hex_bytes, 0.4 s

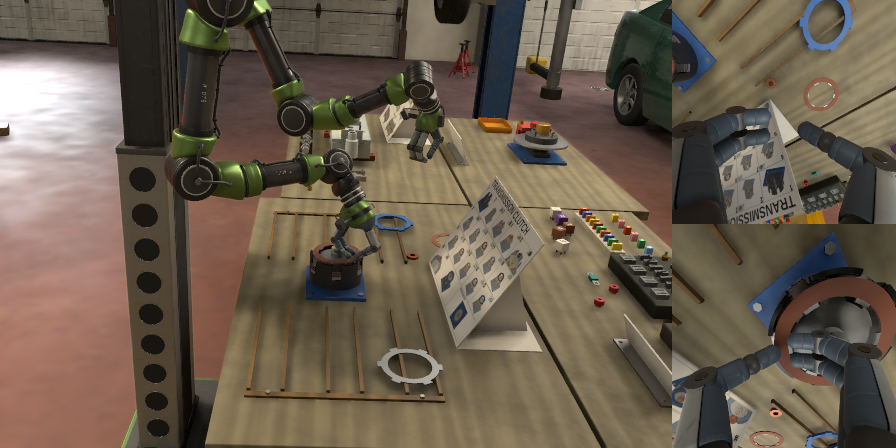R 85 740 1507, 0 100 0, -87 1 50, 7, tips 0 -12 129, 12 12 131, -12 13 131. L 270 558 1758, -1 100 0, 64 1 77, 26, tips 0 22 129, 12 -21 131, -12 -21 130. Base. Camera 1650, 2 40 92, 100 -5 0

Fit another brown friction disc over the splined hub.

7FD7FF80D800800800FFF800800800800800800800800800800800800800800800CAB800800800800800800800800800800800800
